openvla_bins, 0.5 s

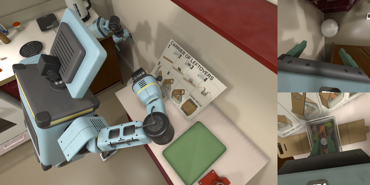R 90 0 899, 40 40 82, 29 80 -53, 21. L -99 -359 1091, 27 40 87, -91 39 11, 110. Base. Camera 868, -4 -49 -87

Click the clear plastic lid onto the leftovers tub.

127 133 130 141 132 125 0 128 128 128 128 128 128 255 128 128 128
